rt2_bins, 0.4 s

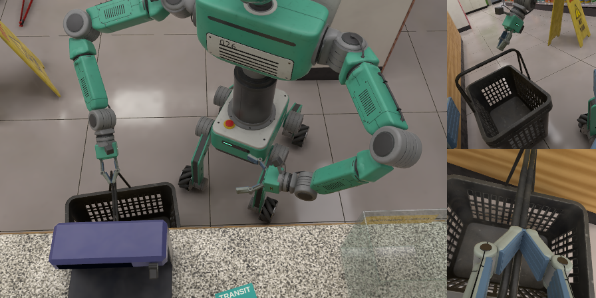R 540 -320 456, 64 43 -64, 56 -83 1, 0. L 386 107 572, 11 -98 -15, -99 -11 -5, 116. Base. Camera 1117 334 1888, -51 -20 -84, -41 91 2

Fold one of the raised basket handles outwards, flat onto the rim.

0 75 91 105 133 120 129 255 128 128 128 128 128 128 0 128 128 128
